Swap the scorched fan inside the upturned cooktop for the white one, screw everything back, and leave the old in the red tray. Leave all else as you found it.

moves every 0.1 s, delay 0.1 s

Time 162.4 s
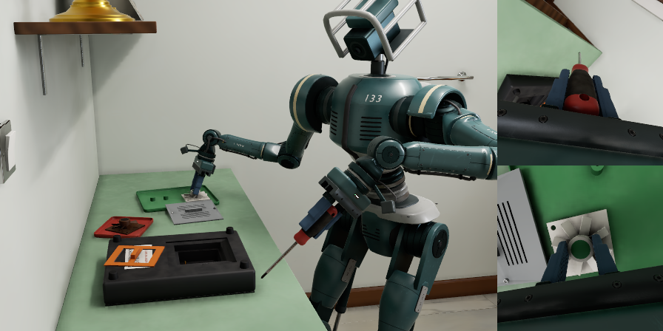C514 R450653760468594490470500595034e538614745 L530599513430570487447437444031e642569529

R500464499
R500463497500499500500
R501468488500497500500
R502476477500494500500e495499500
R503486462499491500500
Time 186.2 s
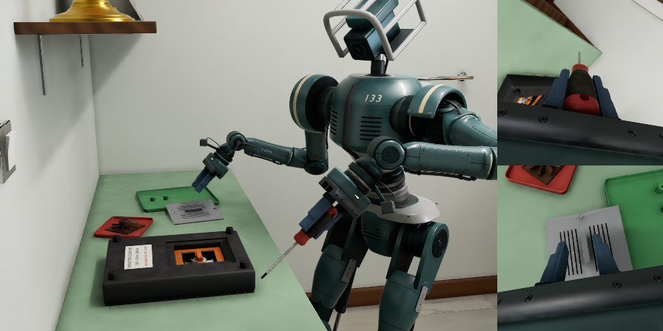C514 R455639720435575485467490594036e561619741 L530599513430570487447437444031e642569529

hold
R500501500
hold
hold
hold
R499506500
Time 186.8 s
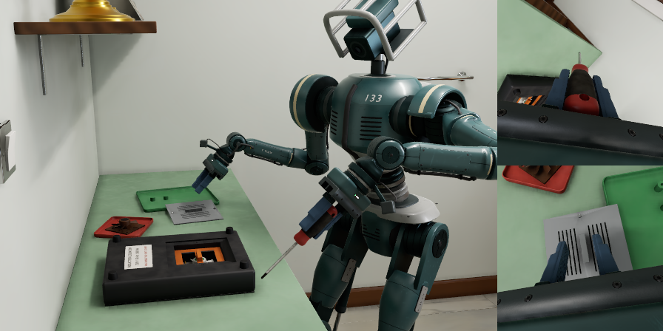C514 R455640721435575486468490594036e561619740 L530599513430570487447437444031e642569529

R497514500
R495524501500501501500
R493531502500502501500
R494531501
R495526500
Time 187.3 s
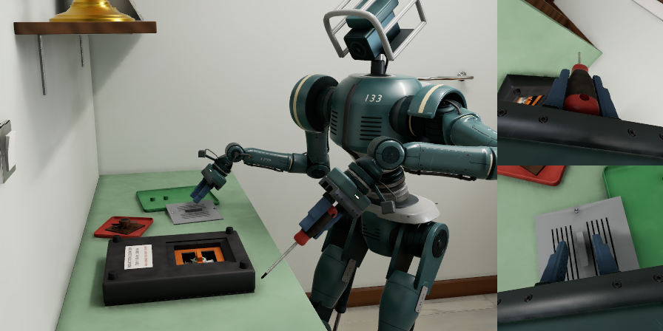C514 R453650721434574487470490595036e562621737 L530599513430570487447437444031e642569529

R497518500
R498511499
R499505500
hold
hold
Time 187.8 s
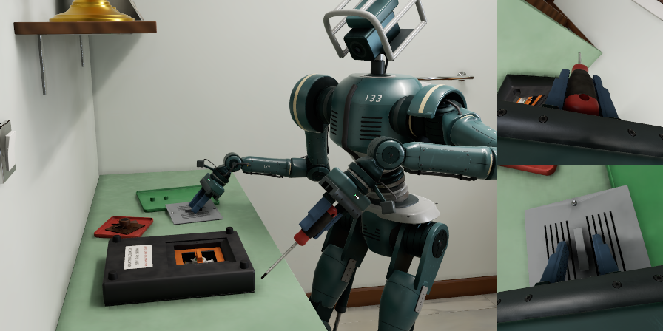C514 R452657721434574487470490595036e562623735 L530599512430570487447437444031e642569529

R500499500500500500464
hold
R500500500
hold
hold
hold
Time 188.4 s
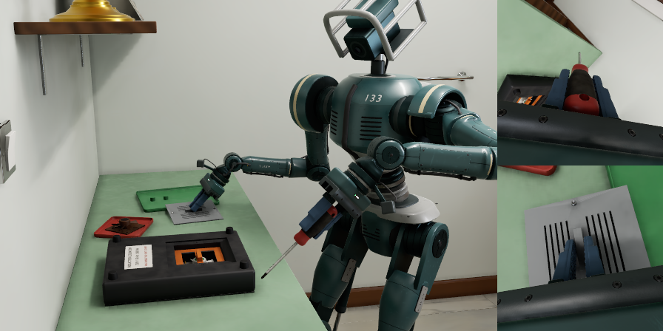C514 R451657721434574487470490595012e562623735 L530599512430570487447437444031e642569529

hold
hold
R500495500
R500489500
R500479500
R500472500
